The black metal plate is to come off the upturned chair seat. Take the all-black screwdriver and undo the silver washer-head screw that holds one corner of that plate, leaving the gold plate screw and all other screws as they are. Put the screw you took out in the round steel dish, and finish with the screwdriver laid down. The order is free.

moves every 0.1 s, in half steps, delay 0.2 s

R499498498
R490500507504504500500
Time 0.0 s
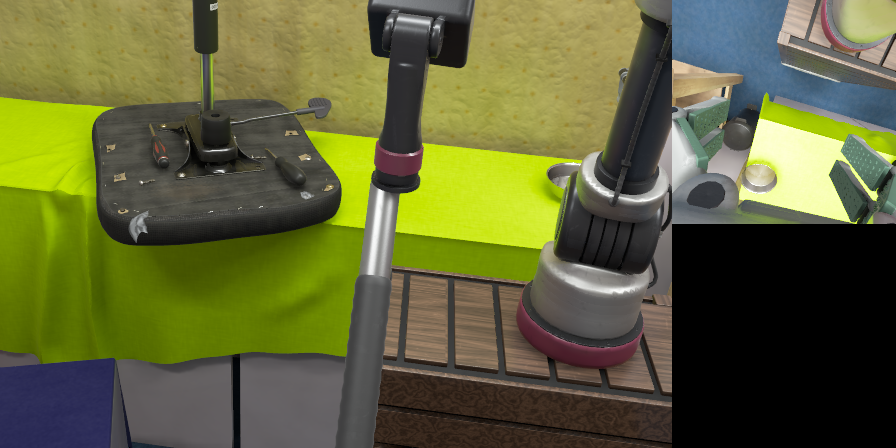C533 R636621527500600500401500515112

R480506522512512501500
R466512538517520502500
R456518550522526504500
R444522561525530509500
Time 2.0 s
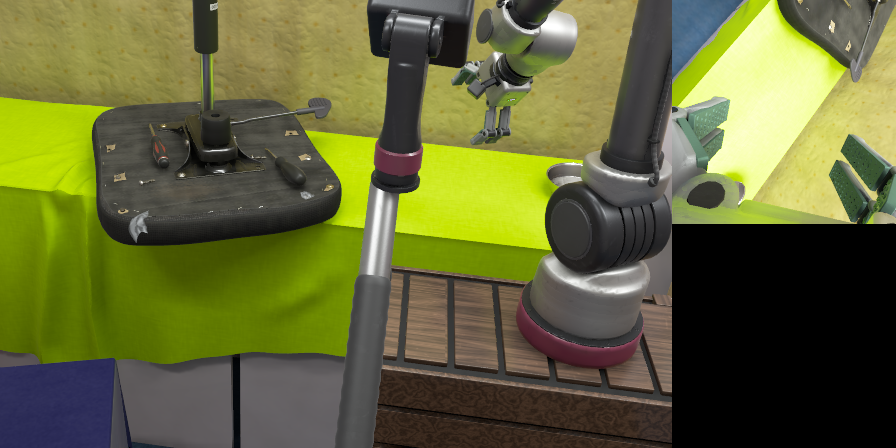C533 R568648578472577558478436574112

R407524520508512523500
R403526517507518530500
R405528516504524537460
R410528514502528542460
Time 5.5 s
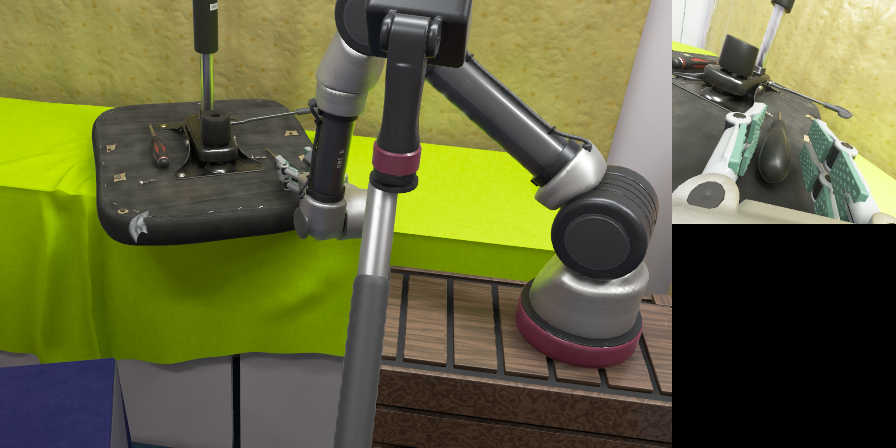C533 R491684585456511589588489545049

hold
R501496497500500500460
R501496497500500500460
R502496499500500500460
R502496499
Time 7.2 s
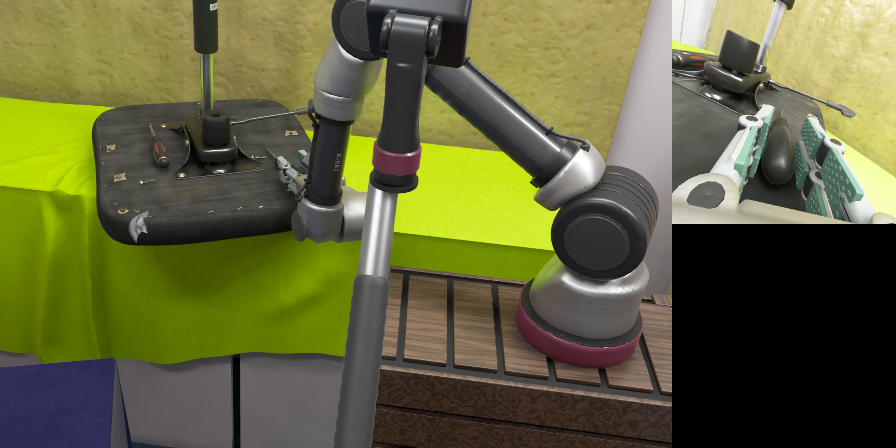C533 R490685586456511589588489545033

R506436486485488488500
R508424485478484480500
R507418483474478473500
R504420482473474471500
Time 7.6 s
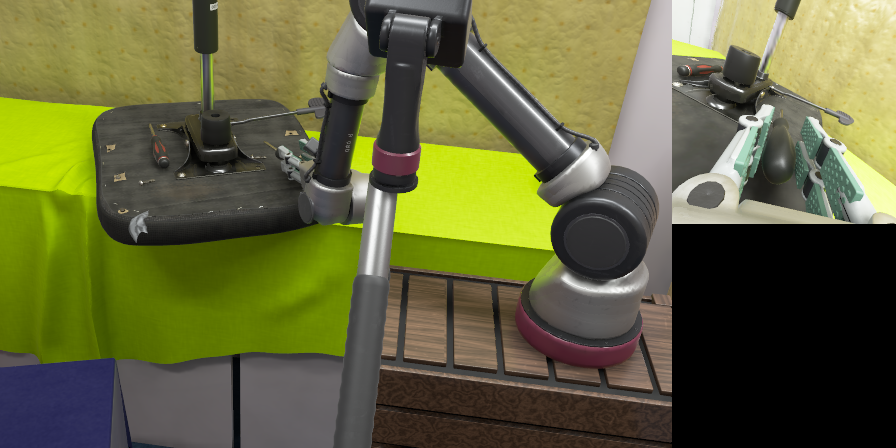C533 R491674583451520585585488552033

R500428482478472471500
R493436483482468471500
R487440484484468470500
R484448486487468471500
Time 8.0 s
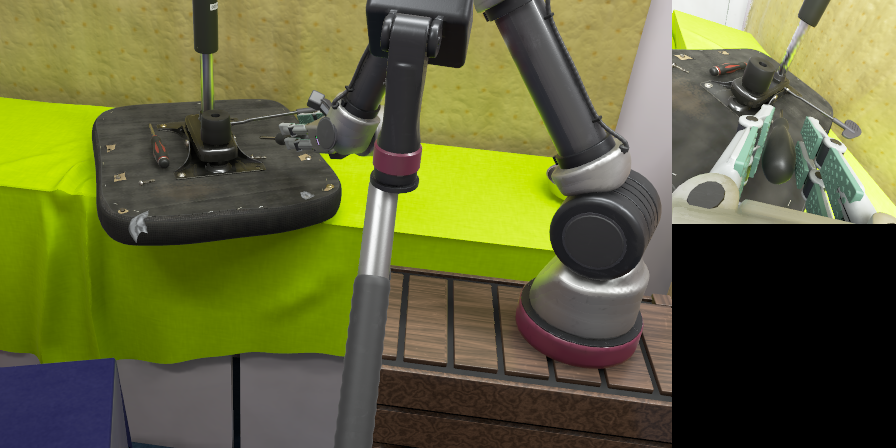C533 R491659580443543570570481569033

R480454488488472473500
R478464489489476479500
R479470491491480482500
R481476494490486485500
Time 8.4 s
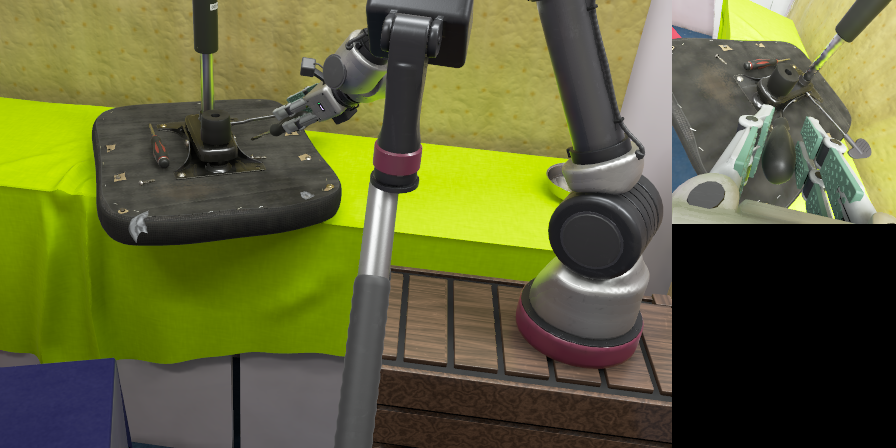C533 R488650577441561552549476584033

R478476493491488487500
R474478493491486487500
R470478495493484486500
R460476496492480481500
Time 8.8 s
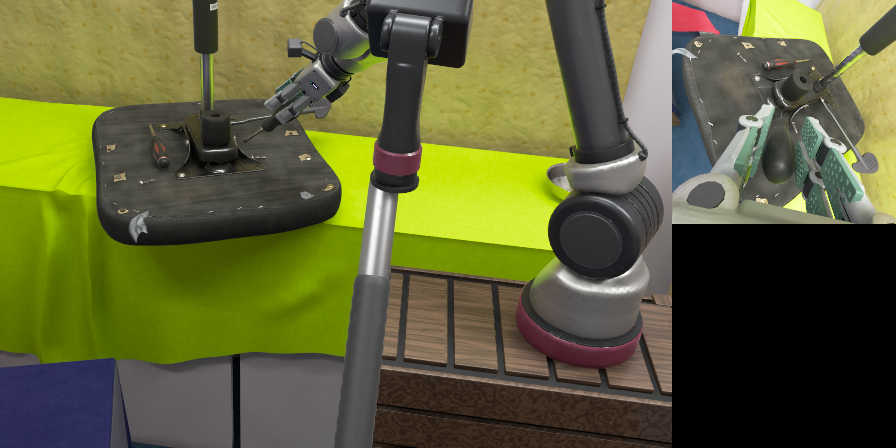C533 R484645576443571541537478590033

R452476498494474476500
R445480502495468473500
R439482505497466472500
R433486506498464471500
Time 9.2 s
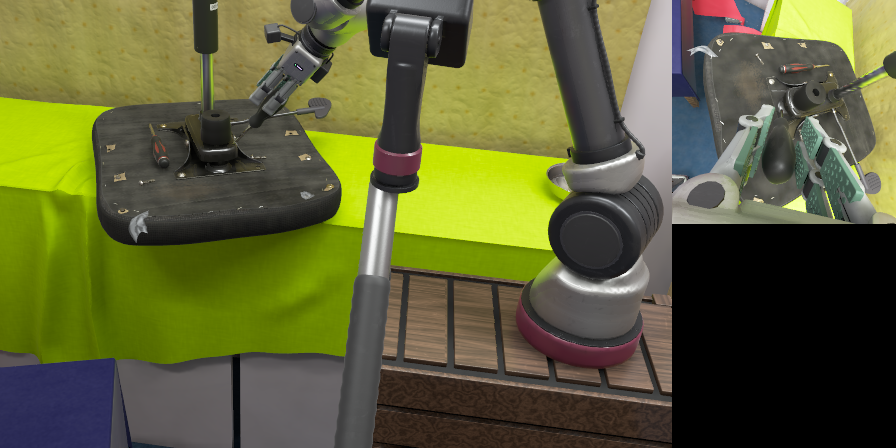C533 R475641576449581528519478596033

R431490507500464470500
R428496509502466470500
R426498510502466470500
R425502508502468470500
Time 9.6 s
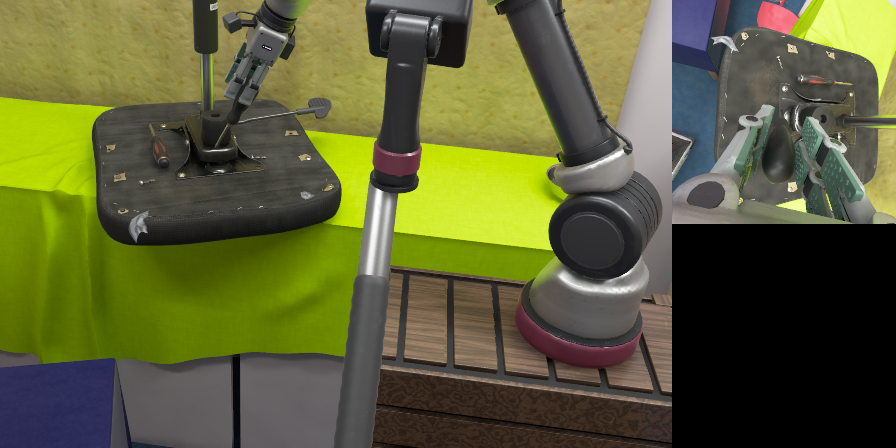C533 R461639578462591516489479597033

R428506509503468471500
R434510508505472475500
R445512507505478479500
R458512506504484486500
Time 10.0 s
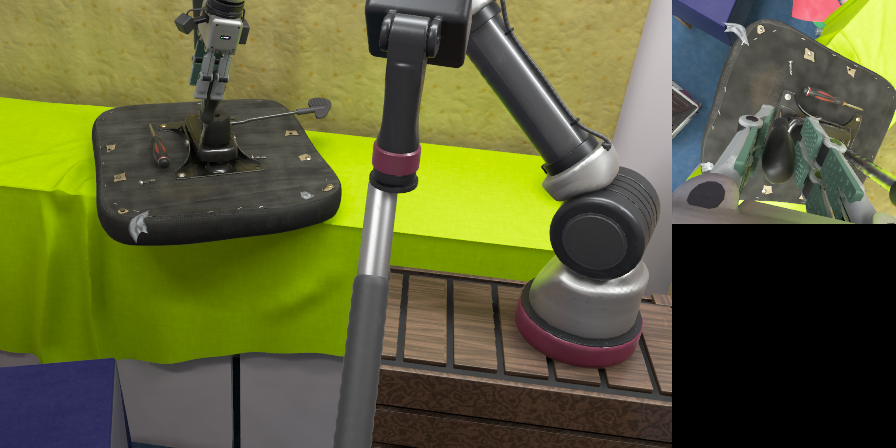C533 R445640580481598511462483591033

R472512506503490492500
R487508505
hold
hold
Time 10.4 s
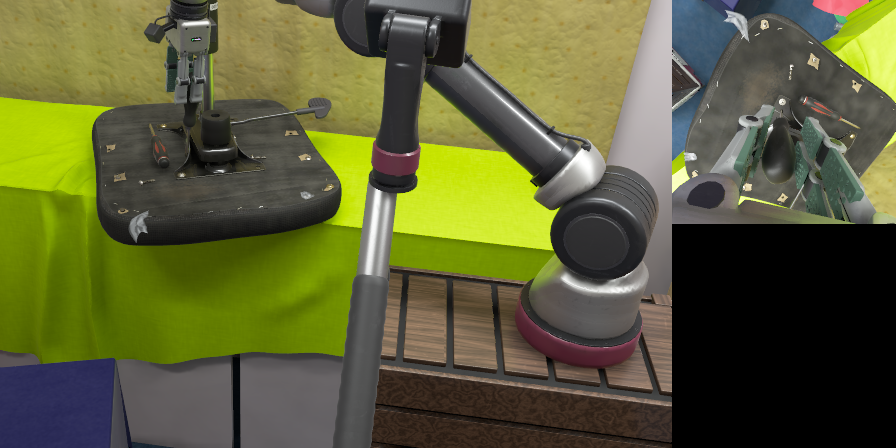C533 R437644582489599511451485586033

hold
R495512496500512500500
R489526497500522500500
R487532498498524501500
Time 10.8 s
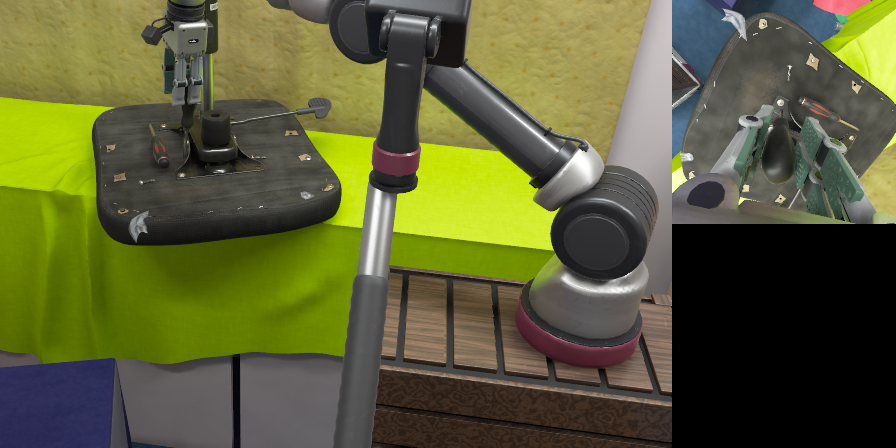C533 R437644582489599511452485586033

R492520497498518501500
R496510497500510500500
hold
hold
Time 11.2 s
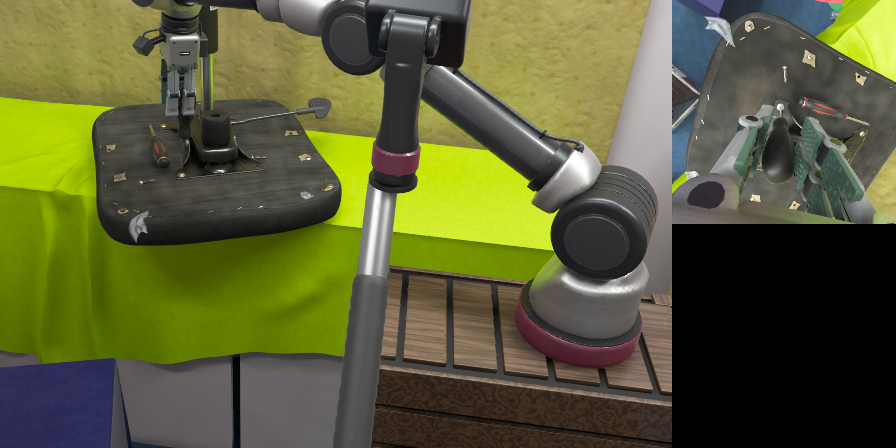C533 R434650582491599512466486593033

hold
R502496495
R501500493
R501502493
R503504496
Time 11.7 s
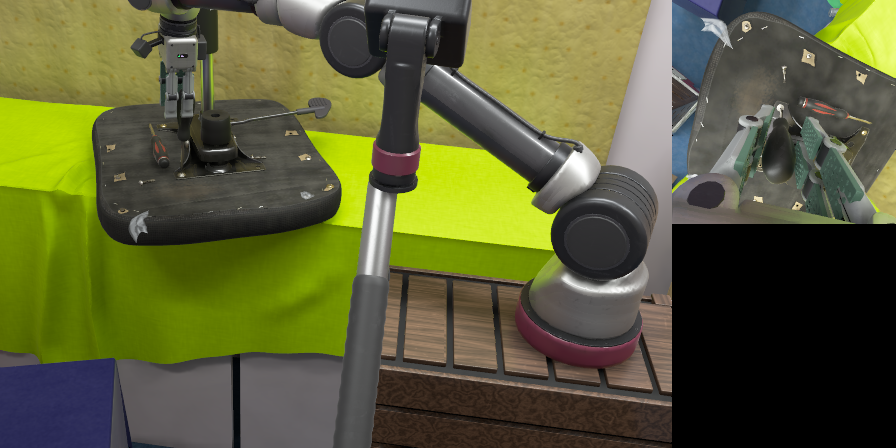C533 R434651581491599512466486593033

R504504500
R504504500
R503504501
R503506501
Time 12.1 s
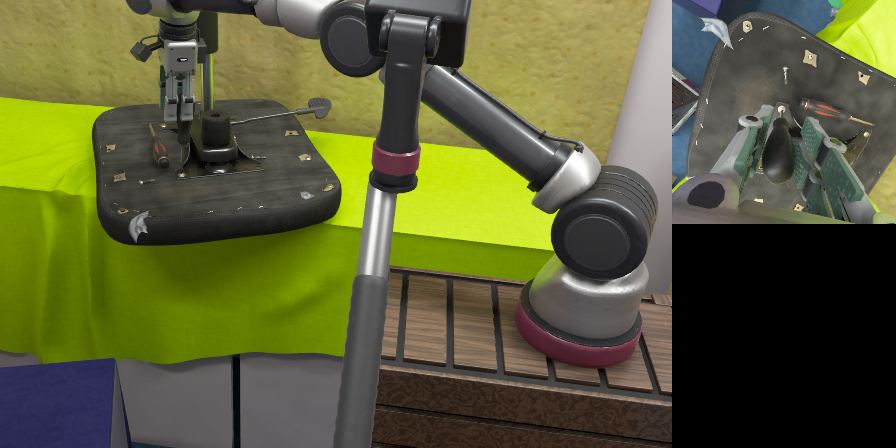C533 R434653581491599512466486593033

R501496497
hold
hold
hold
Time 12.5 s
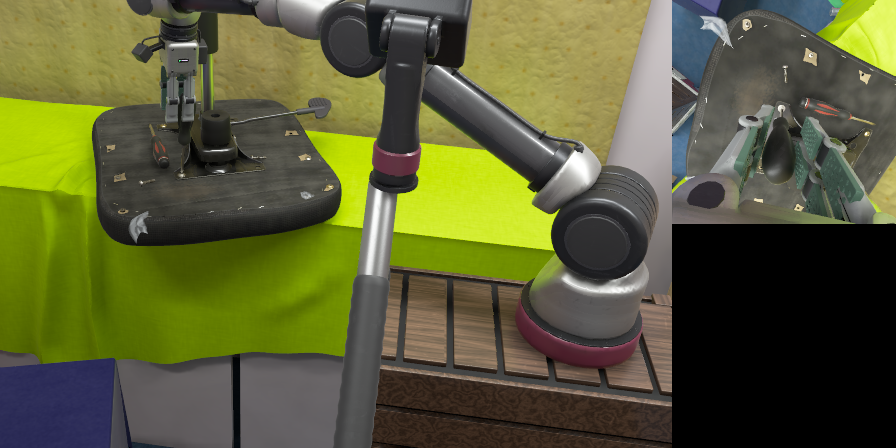C533 R434653581491599512466486593033

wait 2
R502496499497500504504
R503498501495500507500
R503500501495500507500
R503504501495500507500
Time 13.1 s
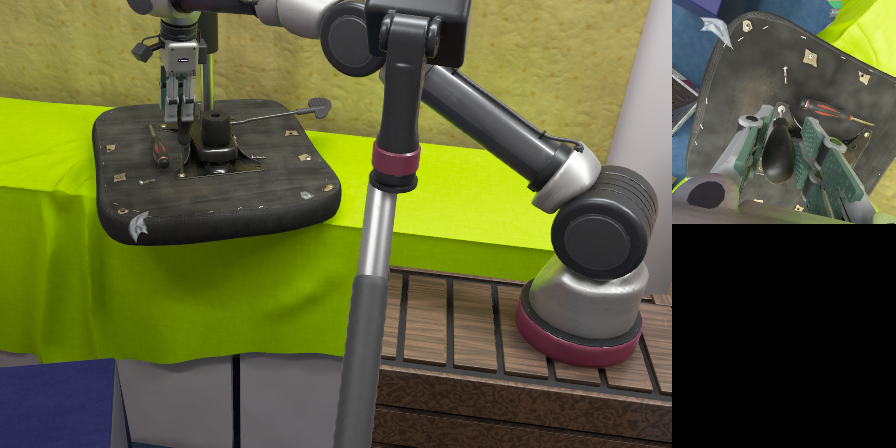C533 R434653582489599510466487593033

R500514500494500510500
R499524503493498513500
R496534502
R496542502
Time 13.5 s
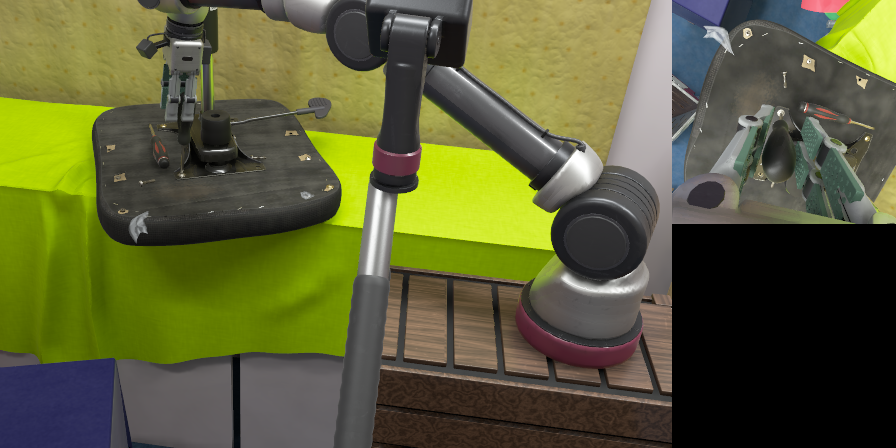C533 R434653582483598507467488593034

R496544500496500500500
R496546502
R496544502
R496546500
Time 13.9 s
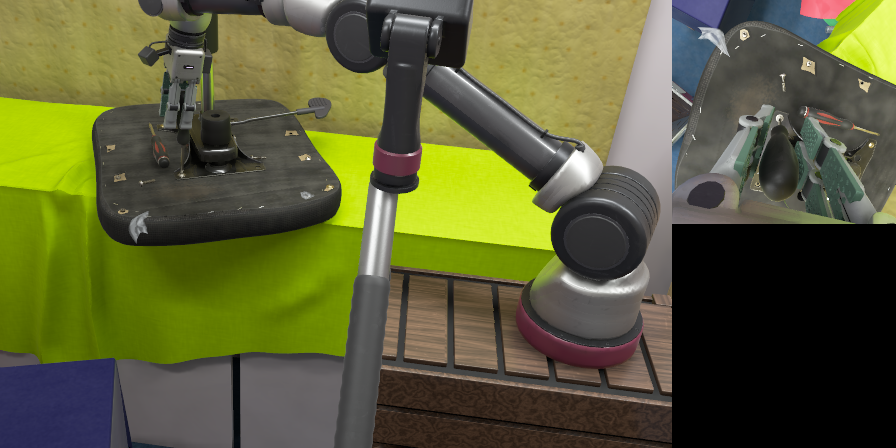C533 R433658583483598505467489594033

R497542499
R497540499497498499500
R500530500
R502522499500500500500
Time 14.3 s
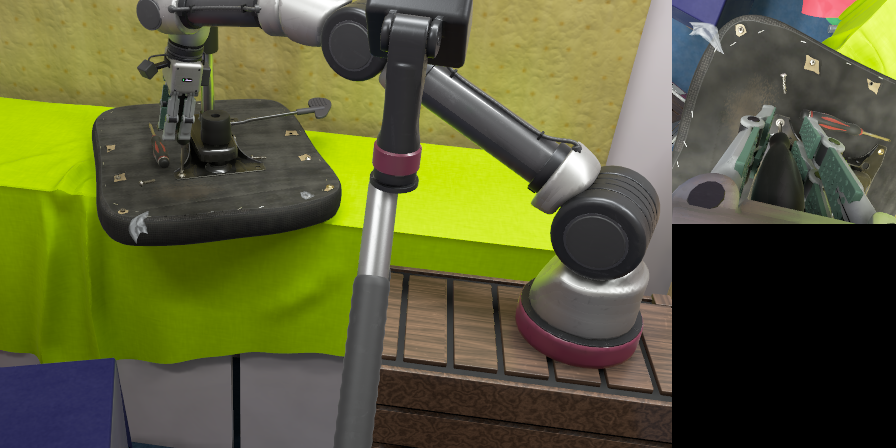C533 R432665583483598504466490594030

R502520499
hold
hold
hold
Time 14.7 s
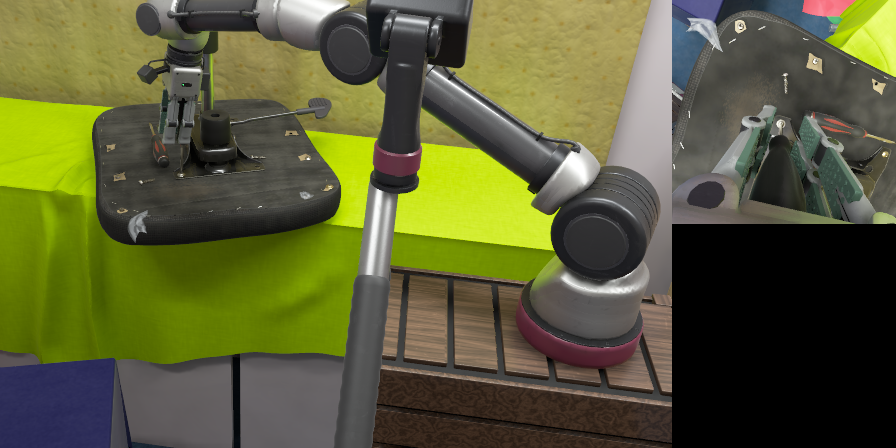C533 R432666583483598505466490594029

hold
hold
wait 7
R499518498498500501490
hold
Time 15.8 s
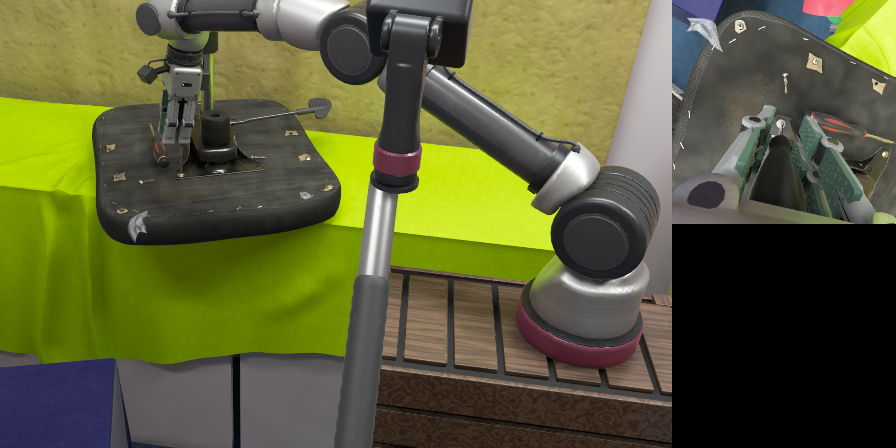C533 R432666583483598505466490594029

R499520498
R499520498500498500500
R499520498500494500500
R501520497500486500500
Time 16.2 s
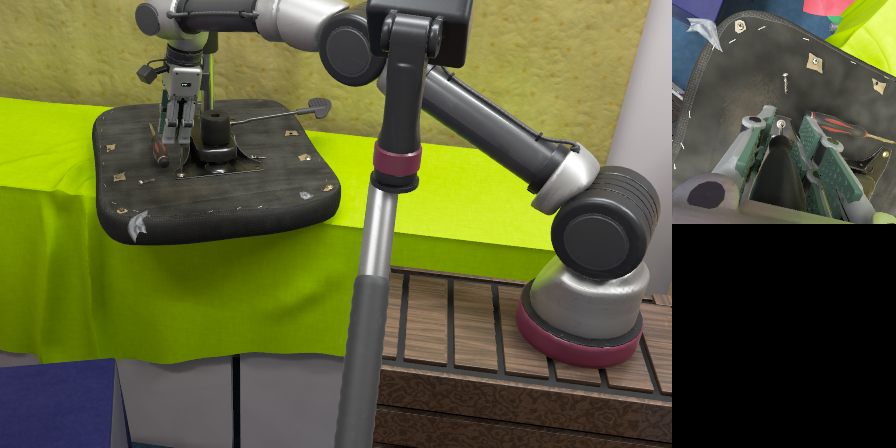C533 R432666583484599505466490594029

R503520496500476500500
R503520496502468499500
R502520495502464499500
R503520494504460498500
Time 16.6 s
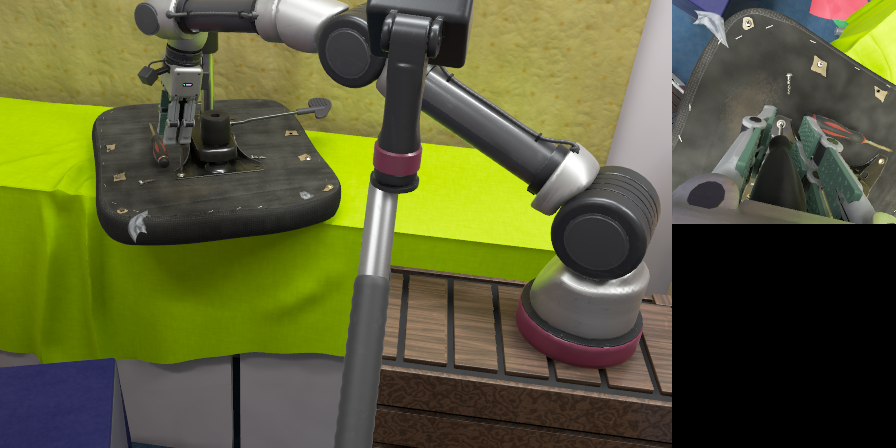C533 R433666583484599504455490589029

R503520494504460498500
R504520495502460499500
R504520495502460499500
R504520495502462499500
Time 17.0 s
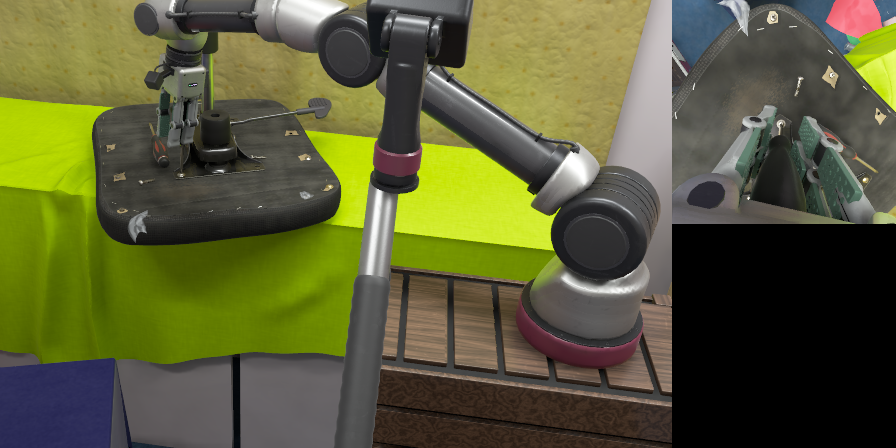C533 R433666582485599502435488575029

R503520496502464499500
R503520496502466499500
R503520496500478500500
hold
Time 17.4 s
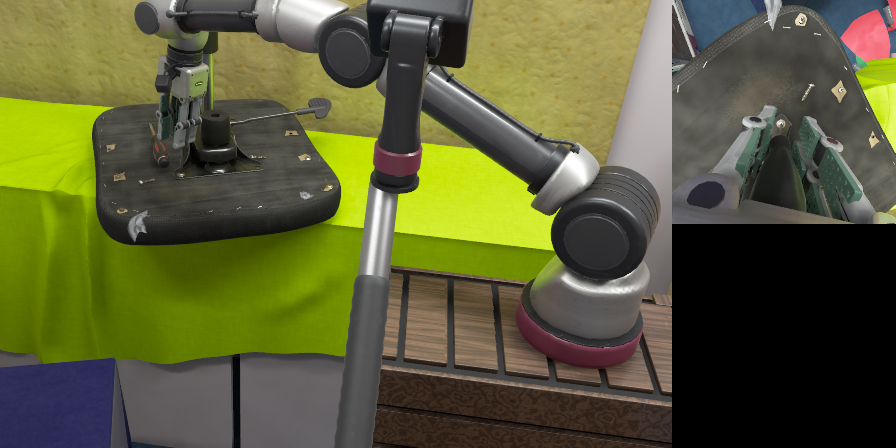C533 R434666582487599501418488556029

R499520498498498501500
hold
hold
R504512498500484500500
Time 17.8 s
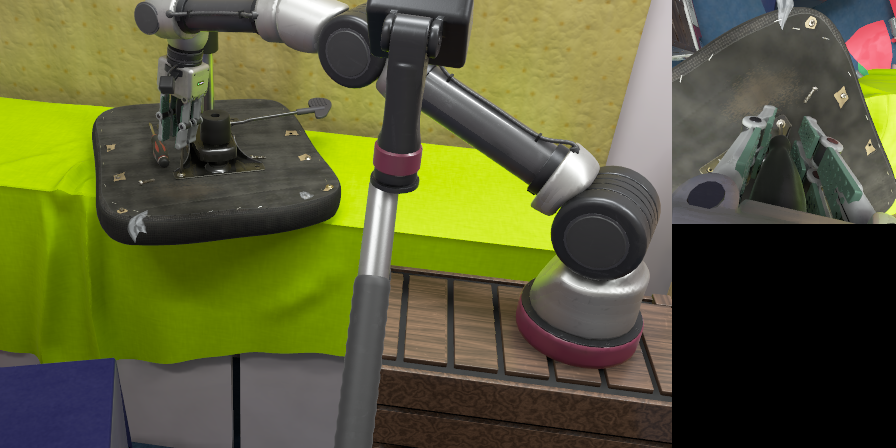C533 R434666582487599501416489553029

R507504496502462499500
R512504496504428495500
R516504496508398494500
R519504497511382492500
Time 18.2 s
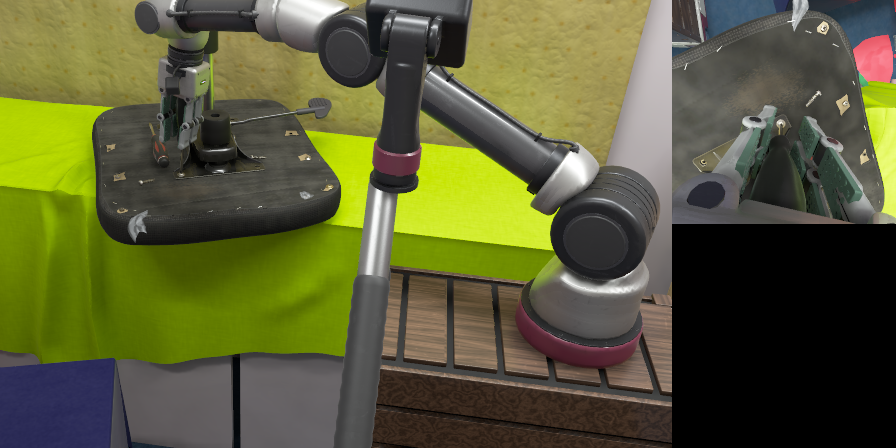C533 R435666581489599500405489529029

R519504501511380492500
R516504505511380492500
R515504508511378490500
R512502510511378490500
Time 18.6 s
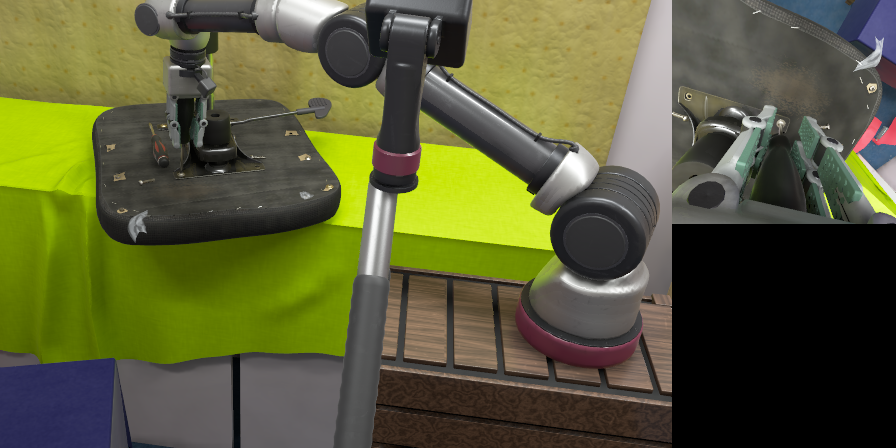C533 R439666582494600501415496447029

R508502511511378490500
R507502512511378492500
R502502512511378492500
R498502513511380490500
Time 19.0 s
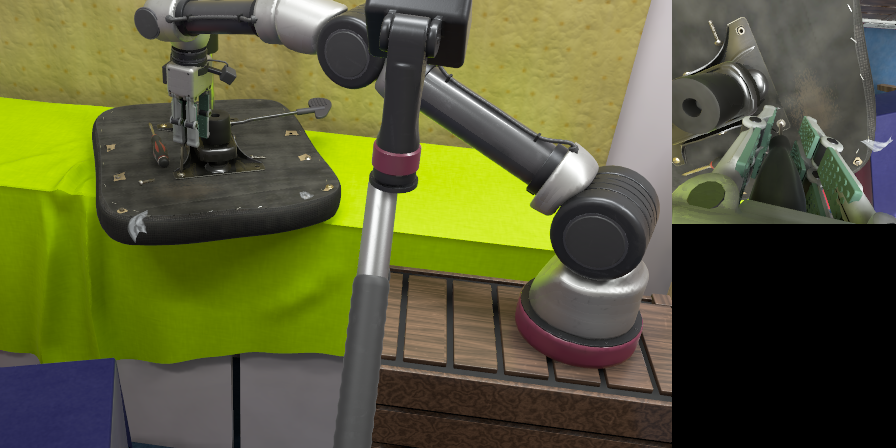C533 R440666585497600507485506401029

R495502512511380490500
R491502509511378492500
R490502507511378492500
R487502505511378490500
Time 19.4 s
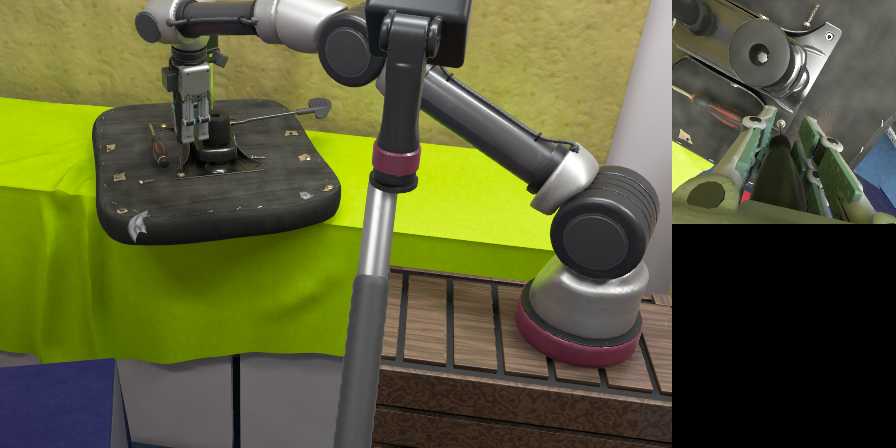C533 R439666588495599513565513425029

R485502501511378490500
R485502497511378490500
R486502494511380492500
R487502489511380492500
